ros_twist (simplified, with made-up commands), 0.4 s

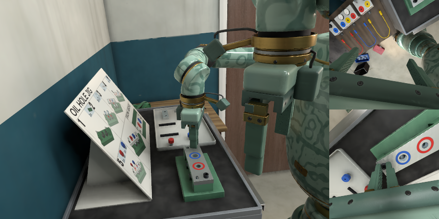R 475 -30 1033, 1 -1 -100, 36 93 0, 11. L 418 272 1204, 1 0 -100, -71 -70 0, 110. Base. Camera 577 546 1388, -4 -92 -39, -99 8 -9

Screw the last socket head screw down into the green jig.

right_twist: {linear: {x: 0.000, y: 0.001, z: 0.000}, angular: {x: 0.01, y: -0.02, z: -2.02}}
right_gripper: {position: 0.007}
left_twist: {linear: {x: 0.000, y: 0.000, z: 0.000}, angular: {x: 0.00, y: 0.00, z: 0.00}}
left_gripper: {position: 0.110}
cmd_vel: {linear: {x: 0.000, y: 0.000}, angular: {z: 0.000}}
